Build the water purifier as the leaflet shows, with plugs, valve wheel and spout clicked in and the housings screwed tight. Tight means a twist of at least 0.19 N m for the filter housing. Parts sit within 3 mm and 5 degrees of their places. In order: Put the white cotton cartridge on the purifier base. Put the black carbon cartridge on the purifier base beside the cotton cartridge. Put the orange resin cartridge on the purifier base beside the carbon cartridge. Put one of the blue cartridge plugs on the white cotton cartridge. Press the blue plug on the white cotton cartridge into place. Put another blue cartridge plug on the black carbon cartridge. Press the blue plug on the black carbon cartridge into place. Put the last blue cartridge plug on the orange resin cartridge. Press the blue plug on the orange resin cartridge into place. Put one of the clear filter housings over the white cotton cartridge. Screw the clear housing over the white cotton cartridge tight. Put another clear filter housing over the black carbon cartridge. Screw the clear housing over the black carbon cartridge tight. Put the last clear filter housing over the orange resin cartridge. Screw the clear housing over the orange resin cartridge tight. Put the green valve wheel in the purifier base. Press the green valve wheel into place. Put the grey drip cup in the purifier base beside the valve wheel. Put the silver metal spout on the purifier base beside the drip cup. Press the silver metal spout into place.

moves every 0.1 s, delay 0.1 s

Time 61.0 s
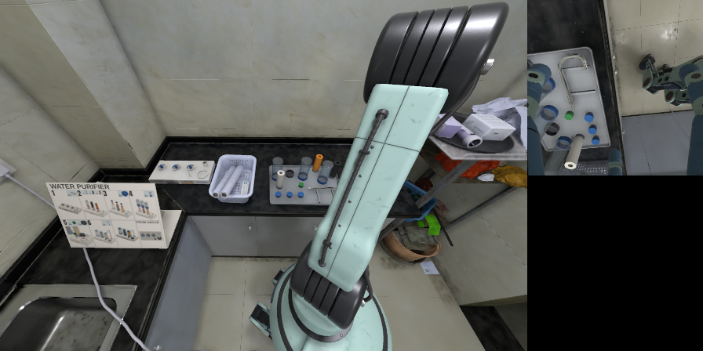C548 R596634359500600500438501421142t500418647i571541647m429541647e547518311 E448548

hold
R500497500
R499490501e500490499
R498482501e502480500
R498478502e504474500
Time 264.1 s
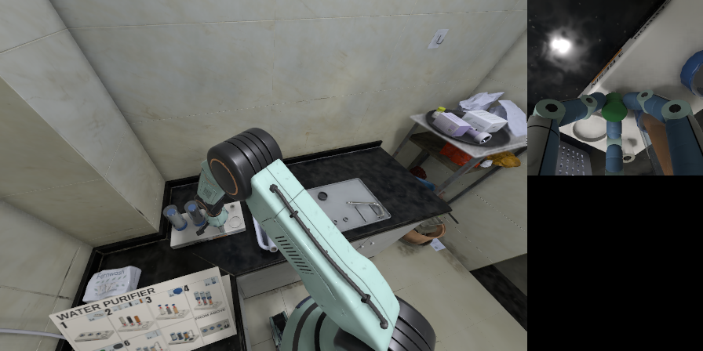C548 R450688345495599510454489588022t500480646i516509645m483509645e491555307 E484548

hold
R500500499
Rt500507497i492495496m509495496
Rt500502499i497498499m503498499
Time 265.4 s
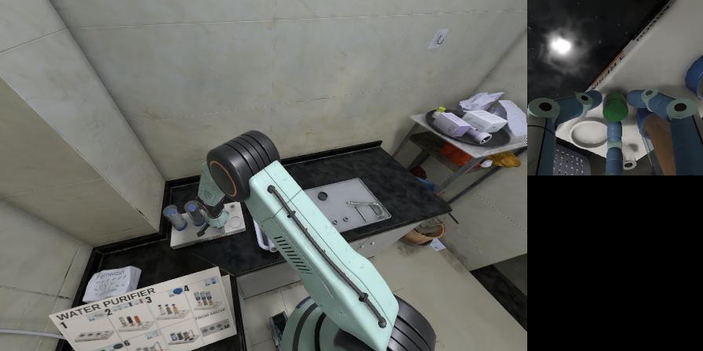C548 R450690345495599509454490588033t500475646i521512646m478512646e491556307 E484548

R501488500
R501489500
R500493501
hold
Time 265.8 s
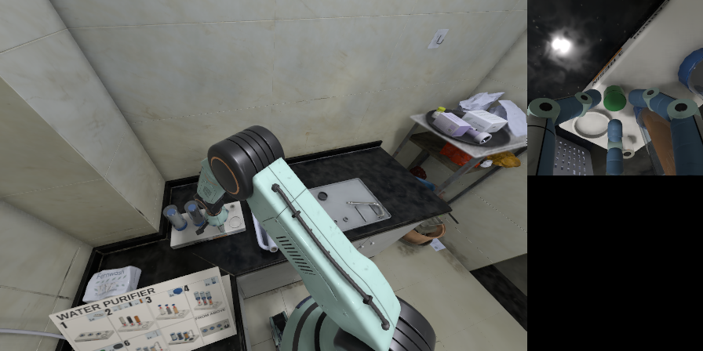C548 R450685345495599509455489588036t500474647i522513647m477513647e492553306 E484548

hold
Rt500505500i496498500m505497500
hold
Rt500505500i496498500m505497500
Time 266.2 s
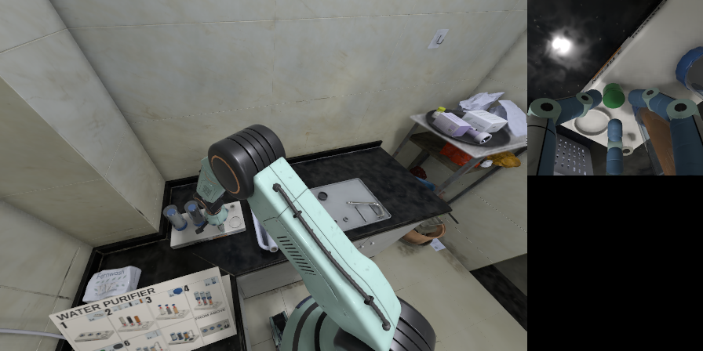C548 R450684345495599509454489588032t500476647i521512647m479512647e493552306 E484548

Rt500505500i496497500m505497500
Rt500505500i496497500m505497500
Rt500505500i496497500m505497500
Rt500505500i495498500m505497500
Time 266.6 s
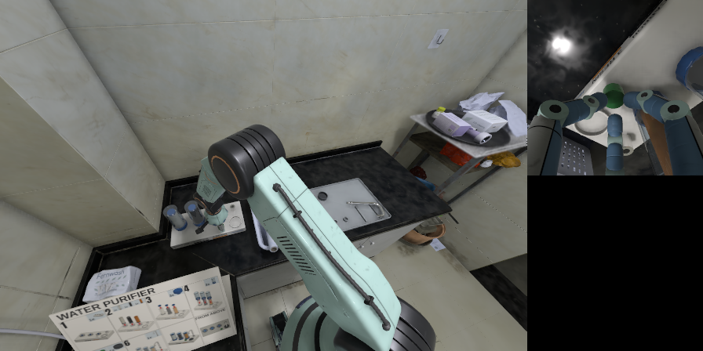C548 R450684345495599509454490588020t500483647i516509647m485509647e493552306 E484548

Rt500505500i495498500m505497500
Rt500505500i495498500m505497500
Rt500501500i499499500m502499499
Rt500504498i494497497m506496496
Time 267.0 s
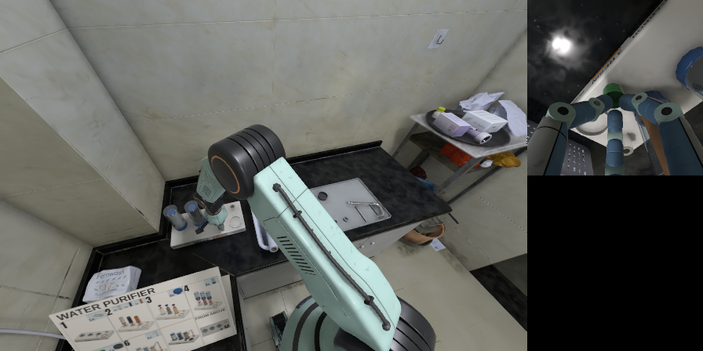C548 R450684345495599509454490588008t500488647i511507647m490506647e493552306 E484548

Rt500501499i499499499m501499499
Rt500505498i495497497m505497497
Rt500507497i492495496m509495496
Rt500510495i488493493m512493493
Rt500506497i493496496m508496495
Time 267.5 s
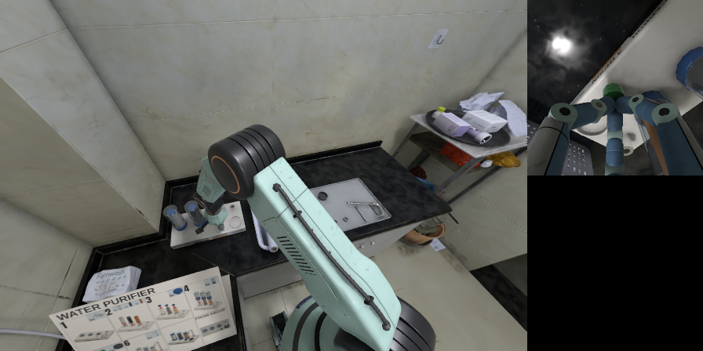C548 R450684345495599509454490588000t500492645i507504645m494503645e493552306 E484548

Rt500500501i499500500m501500499
R500501500t500498502i502502502m497502502
R500504500
R500508500
R500510500
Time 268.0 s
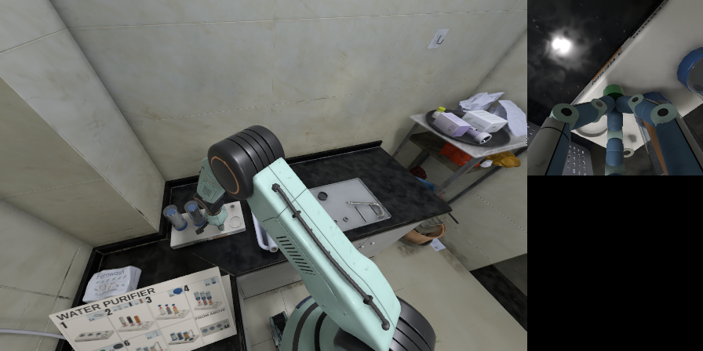C548 R450686345495599509454490588003t500491646i508505646m492505646e492553306 E484548

R500512500
R500516501t500497501
R499519501
R499519501i501500501m499500501
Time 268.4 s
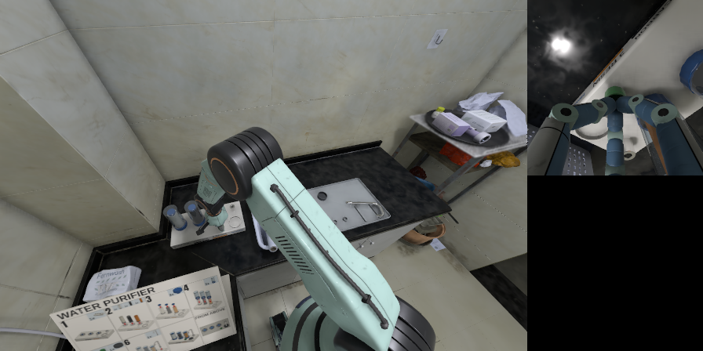C548 R450686346495599510454489588002t500492645i508505646m492505646e491554307 E484548

Ri500499500m500499500
Rt500505498i491495495m509495495
Rt500512493i483490488m518490488
R499516502t500519489i475485480m526485480
R499506502t500522485i471483474m529483474
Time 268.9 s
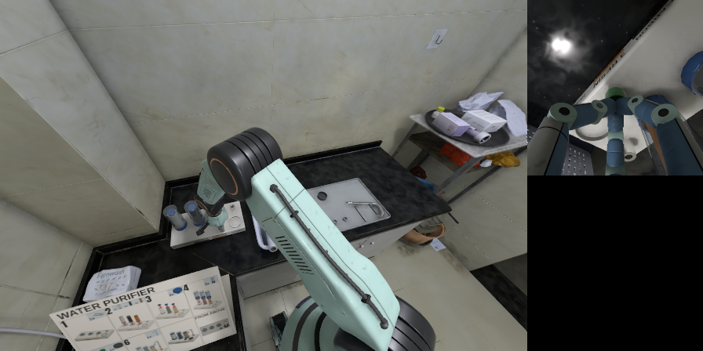C548 R450687345495599509454489588000t500494643i506504644m494504644e491554307 E484548

R500493502t500523485i471482473m530482473
R504473504500499500500m530482472
R512455506500497500500t500521485i472483474m529483473
R528457510500495500500t500509492i483490485m517490485
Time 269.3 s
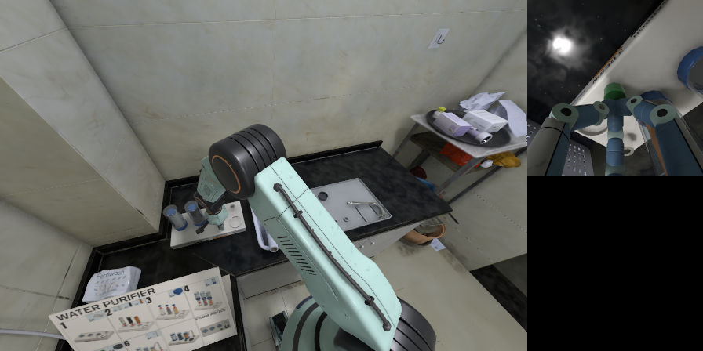C548 R452682345496599509454490588000t500495643i505503643m495503644e494550305 E484548

R543469516499493499500t500484502i509505500m491504500
R551481521499491499500t500472503i528516503m472516503
R555490522499490498500t500467504i529518504m470518504
R557494522499490498500
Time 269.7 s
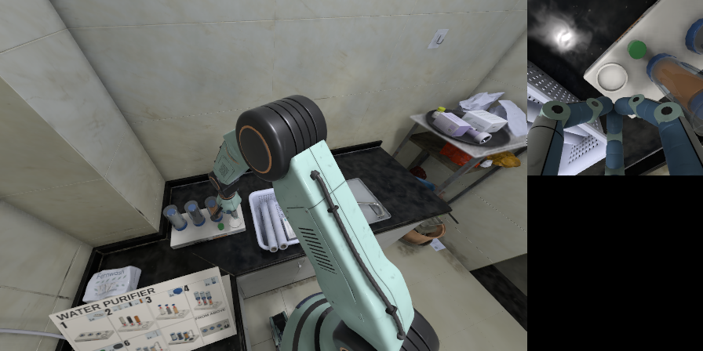C548 R468667352495600508445490583014t500482644i512507643m488506644e507538305 E484548

R557494522499490498500
R557494522499490498500
R557494523499489498500
R557495523500489498500i501500500
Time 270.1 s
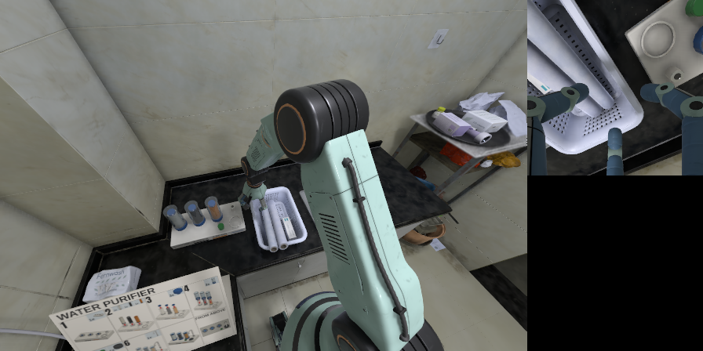C548 R493664362496600506433493574065t500459647i534520647m465520647e521535309 E484548

R556496522500490498500
R557498522499490498500
R557501522499490499500
R558506523499490499500
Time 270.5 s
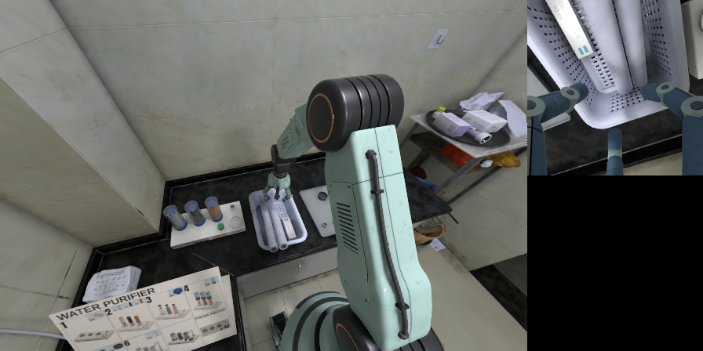C548 R515663370497600505423495564066t500459647i535520647m464521647e533535313 E484548

R556509523500490498500
R555514522500490498500
R554518521499490498500
R552523520499490499500
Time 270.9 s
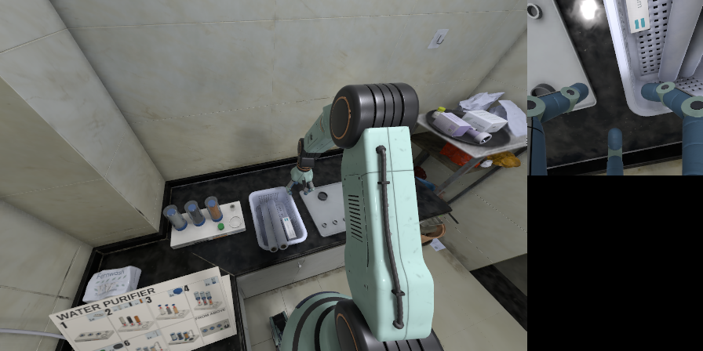C548 R544666381498600503413497549066t500459647i535520647m464521647e545540320 E484548

R552527520500491499500
R550529520500491499500
R549531519500491499500
R545532518500492499500
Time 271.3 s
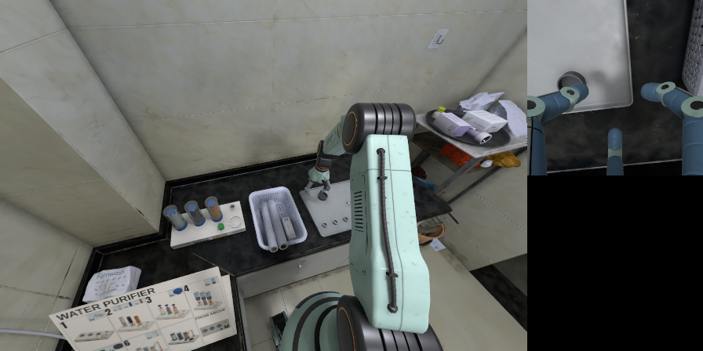C548 R566677390498600501407498536066t500459647i535520647m464521647e557553329 E484548

R539531516500493499500
R525527510500495499500
R512522505
R504512502
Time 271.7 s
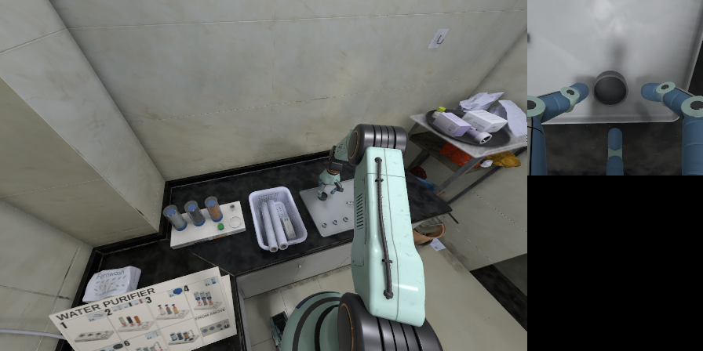C548 R582689395499600500404499527066t500459647i535520647m464521647e566569335 E484548

hold
hold
R499507500
R498514500
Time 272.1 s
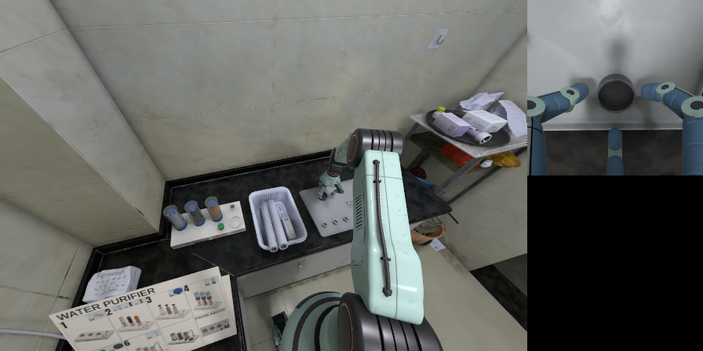C548 R584694396499600500403499526066t500459647i535520647m464521647e567571336 E484548

R499516500
R500513500
R500508500
hold
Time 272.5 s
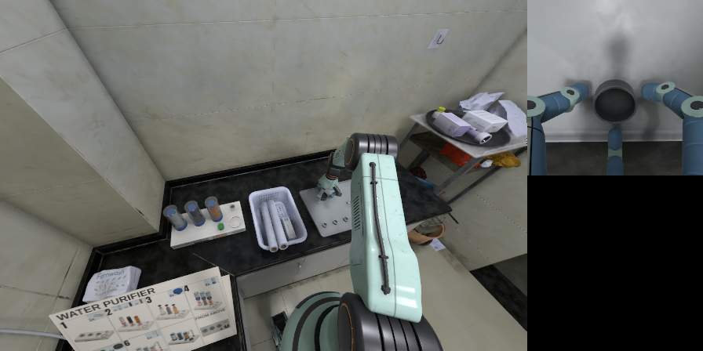C548 R584700396499600500403499526066t500459647i535520647m464521647e567576337 E484548

hold
Rt500506500i495497500m505497500
Rt500501500i498499500m502499500
Rt500505499i494496499m507496499
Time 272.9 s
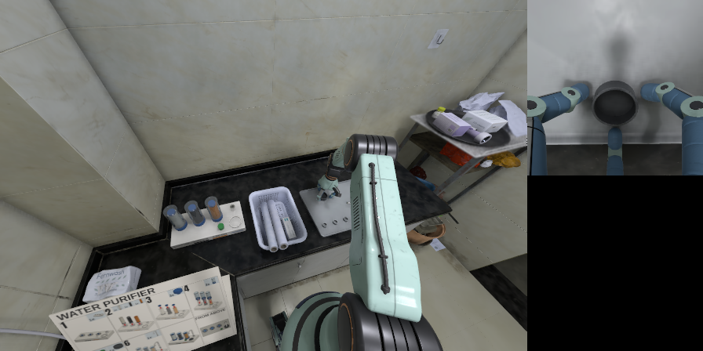C548 R584700396499600500403499526064t500460647i535520647m465520647e567576337 E484548

Rt500505500i496497500m505497500
Rt500505500
Rt500504500i496498500m504498500
Rt500505500i496498500m504498500
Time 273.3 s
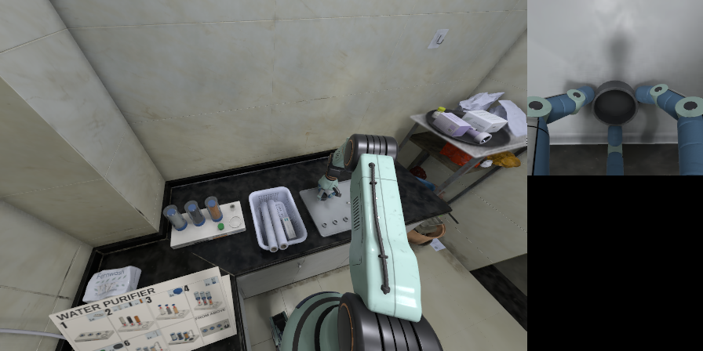C548 R584700396499600500403499526052t500466646i529516646m471517647e567576337 E484548

Rt500503499i496498499m504498499
Rt500506498i492496497m508495497
Rt500508497i489494496m511493495
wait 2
R499490499m510494497
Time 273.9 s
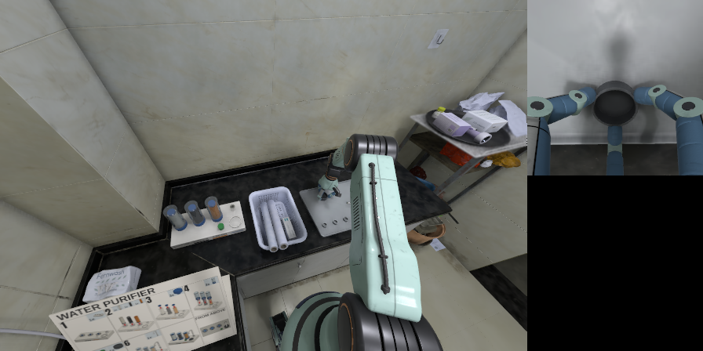C548 R584700396499600500403499526047t500468646i527516646m473516646e567576337 E484548

R495479498
R483469494
R471465489
R462462486
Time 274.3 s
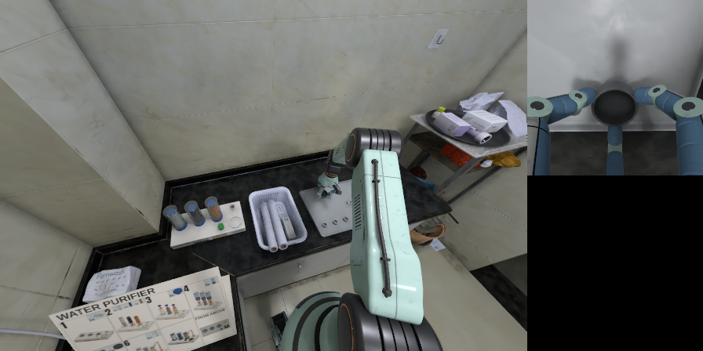C548 R580692395499600500403499526047t500468646i527516646m473516646e565568335 E484548

R457462484
R455463483
R454465483
R451468482499500500500
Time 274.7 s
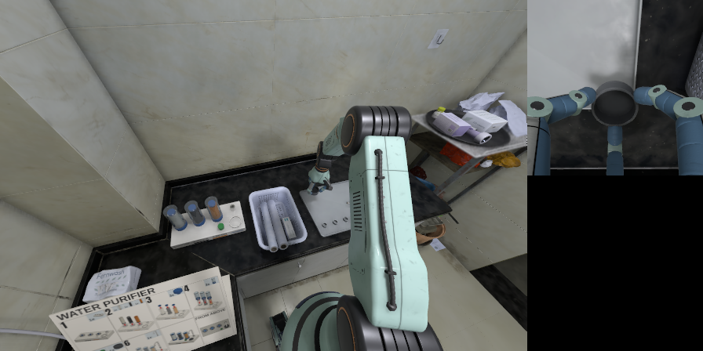C548 R563676389500600501403500526047t500468646i527516646m473516646e554551328 E484548

R450474481
R448480481
R446485480
R444491479
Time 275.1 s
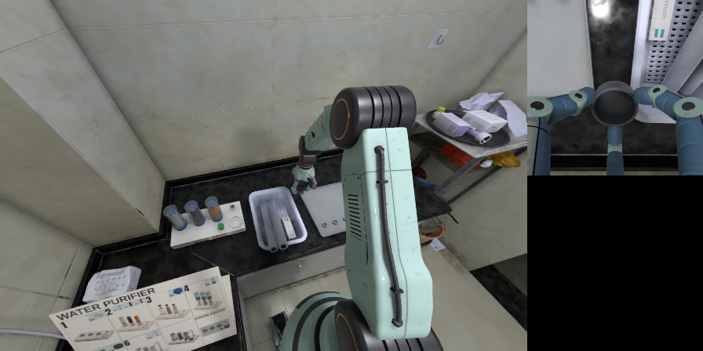C548 R544665382500600500403500526047t500468646i527516646m473516646e543540319 E484548

R444496480
R443501479
R444504479
R445506479
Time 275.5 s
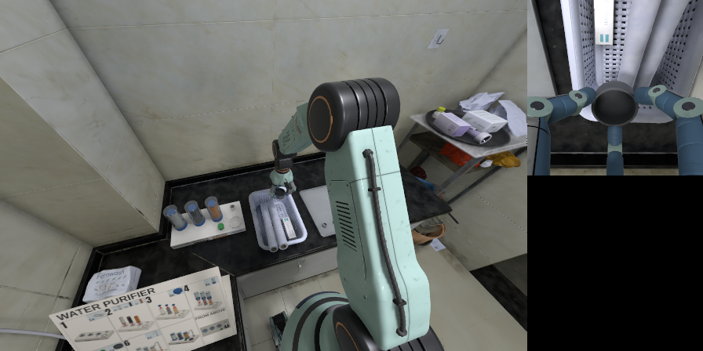C548 R515662371500600500403500526047t500468646i527516646m473516646e531536314 E484548

R445507480
R445507480500499500500
R444508479
R444510479
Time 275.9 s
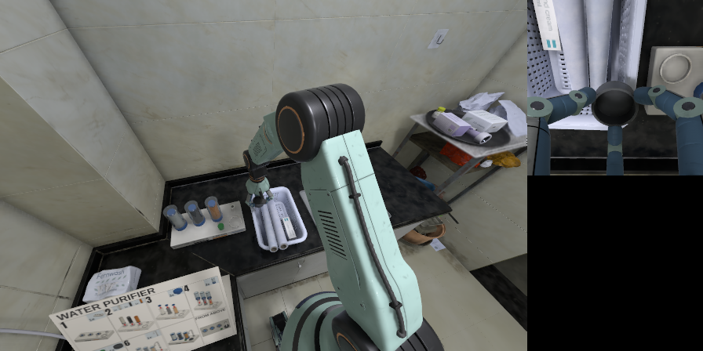C548 R491665362501600500403501526047t500468646i527516646m473516646e518538311 E484548

R448514481
R459526485
R473536490
R487534495
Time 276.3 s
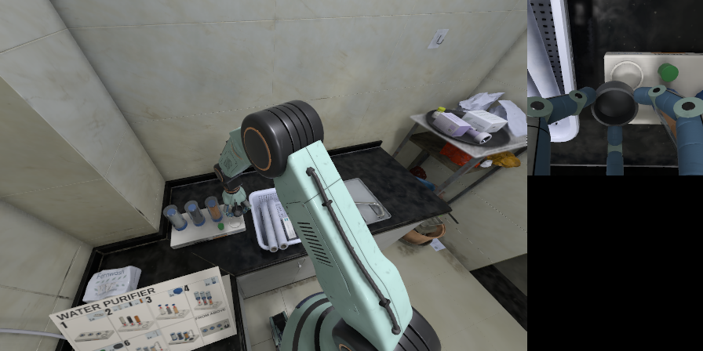C548 R469672354501600500403501525047t500468646i527516646m473516646e505545310 E484548

R496524499
R500512500
R501503500
Ri491493497
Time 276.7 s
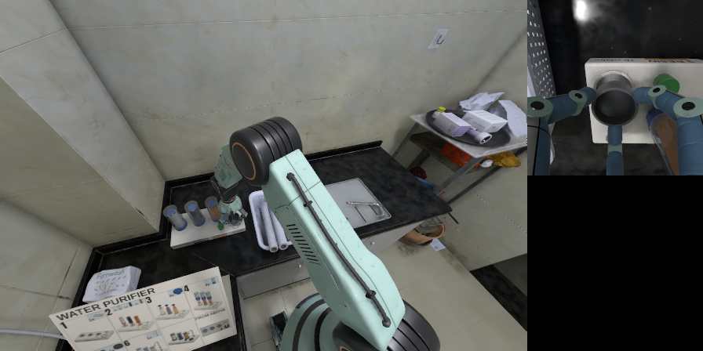C548 R465683353500600500403500525047t500468646i527516646m473516646e500552312 E484548

hold
R500501500
R500507500
R500513501
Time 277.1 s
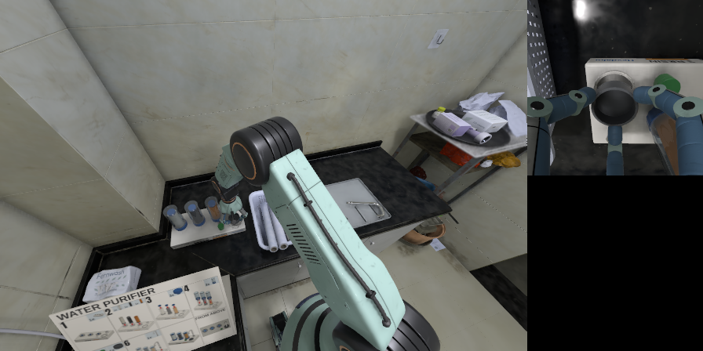C548 R465683353500600500403500525047t500468646i528515646m473516646e500552313 E484548

R501514501
R500512501
R500510500
R500509500
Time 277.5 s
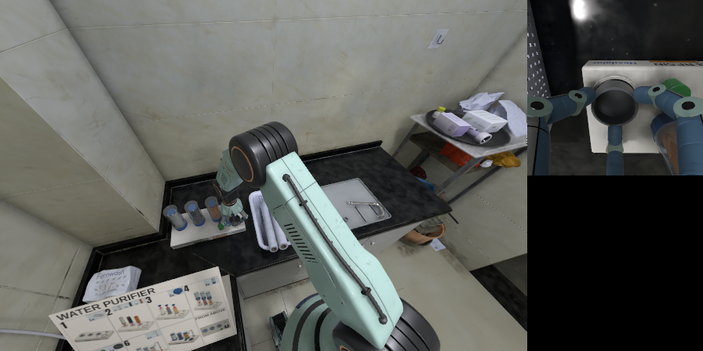C548 R466689353500600500403500525047t500468646i528515646m473516646e499556314 E484548

hold
R501504500
hold
hold
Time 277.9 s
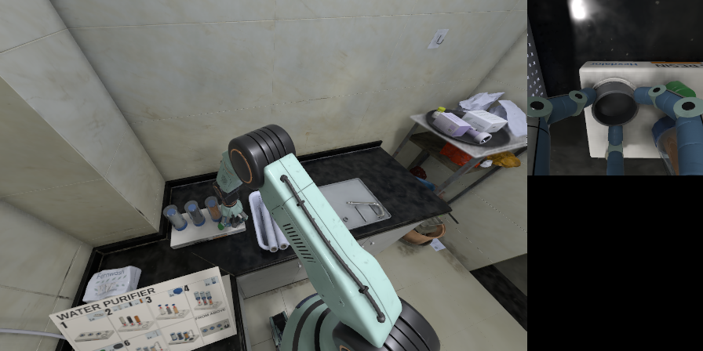C548 R465690354500600500403500525047t500469645i527516646m473516647e498558315 E484548

R500502500t500504499i493495498m508495497
R500501500t500501500i497498499m503498499
R501501500t500499500i501501500m499501500
Rt500498499i503502500m497502500
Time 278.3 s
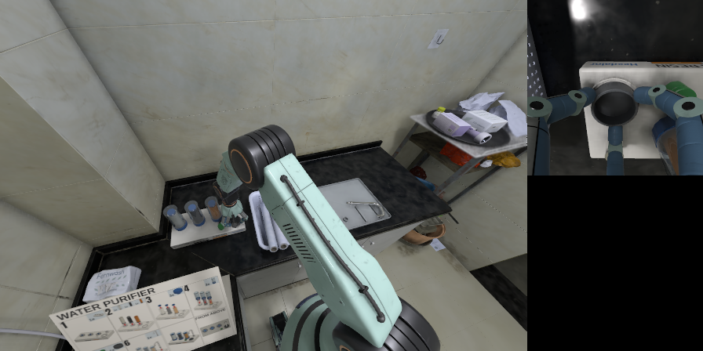C548 R465691354500600500403500525048t500468646i528515646m473516646e498558315 E484548

Rt500496500i504503500m495503500
Rt500494500i505503500m494503500
Rt500495501
R500498500
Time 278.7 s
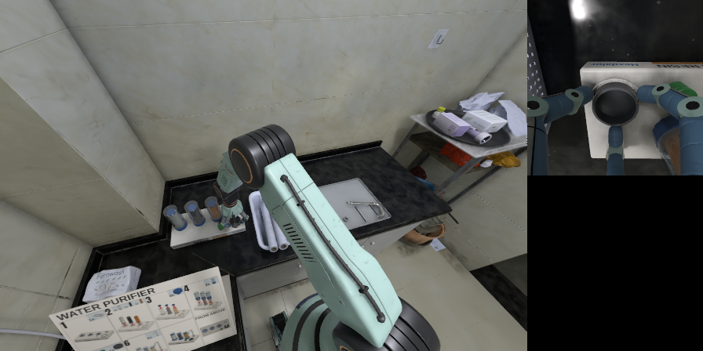C548 R466691354500600500403500525057t500464646i531518646m468519647e499558315 E484548

R500489500m499500500
R500477500
R500462500
R501451499
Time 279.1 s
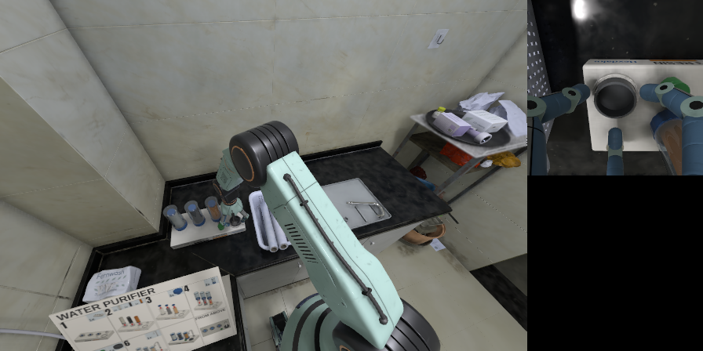C548 R466686354500600500403500525063t500461646i534519646m466520647e500554313 E484548

R508445500
R517448503500499500500t500505500i495497500m505497500
R535465506500498500500t500511500i490494500m510494500
R552484509499497500500t500511500m510494500
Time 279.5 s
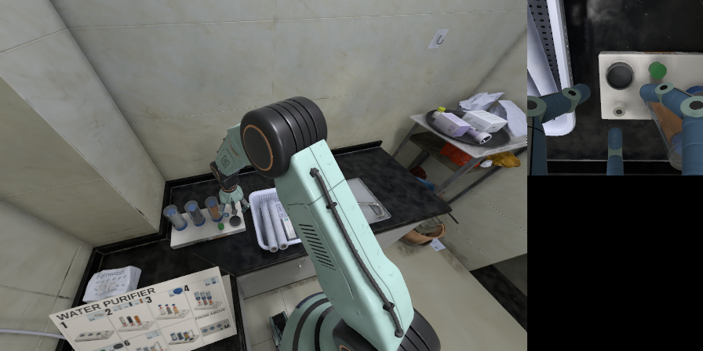C548 R469663354500600501403499525061t500462646i533519646m466520647e508539306 E484548

R559499511499497500500t500511500i490494500m510494500
R560506510500497499500t500501500i498499500m502499500
R560508510500497499500t500504499i494497498m506496498
R559508510500497500500t500504500i496498500m504497500
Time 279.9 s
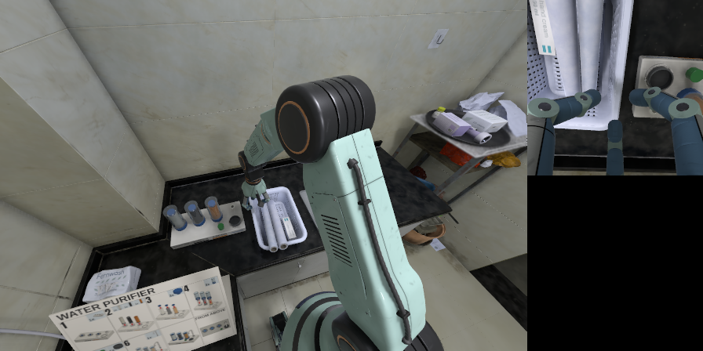C548 R490660357499600500402499521037t500474646i523513646m477514647e521533307 E484548

R560509510500496499500t500504500m504498500
R561509510500496499500t500503501m502499501
R560509510500497499500t500502499i497498499m503498499
R560509509500497499500t500499500i501500500m501500500
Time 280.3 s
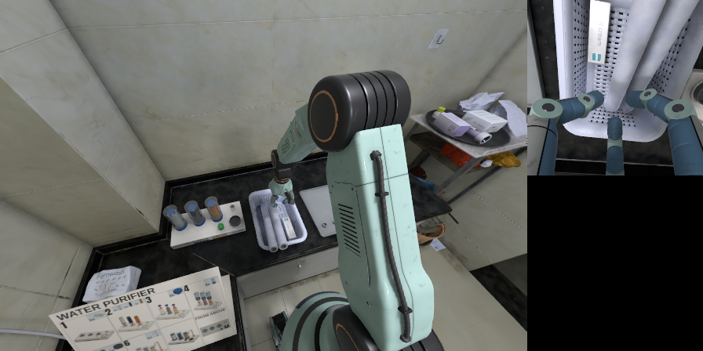C548 R520664362499600500401499515029t500477646i519511646m481511646e533533311 E484548

R560509509500497500500t500503499i496498499m505498498
R560508510500497500500t500498501i501501501m499501501
R560508510500497499500t500502500i497498499m503498499
R559509510501496499500t500505498i493496497m507496497
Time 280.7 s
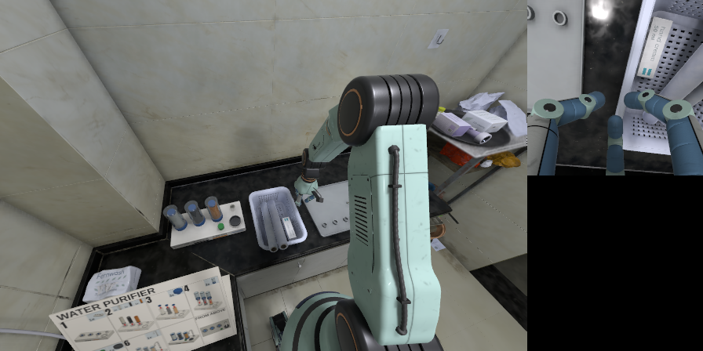C548 R547668366499600500401499510024t500479646i517510646m484510646e546535315 E484548

R559509510501496499500t500501501i501501501m498501501
R560508510500497499500t500499501
R560508510500497499500i505503502
R560509510500497499500
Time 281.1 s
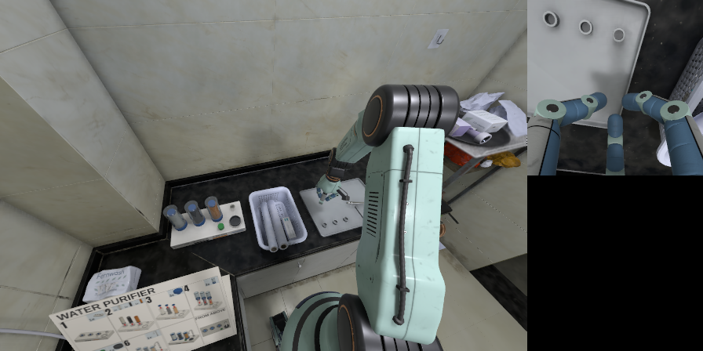C548 R573672370499600500400499505022t500480646i516510646m484510646e560540319 E484548

R561509510500497499500
R560509510501497500500
R560508511501497500500
R560508510500496499500
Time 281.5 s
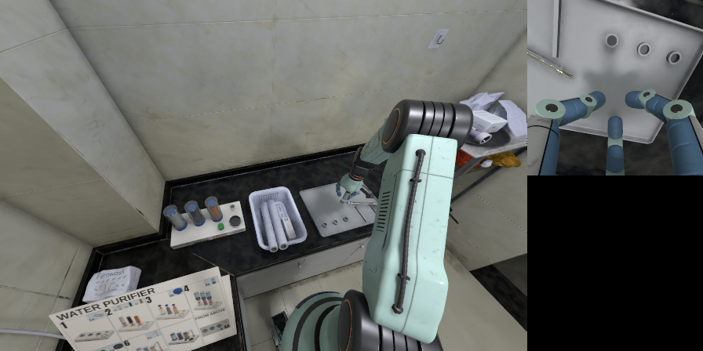C548 R597675374499600500400499501027t500479647i518511646m481511647e575549322 E484548

R559509510500496499500
R560509510501497499500
R560509510501497499500
R559511510500497499500
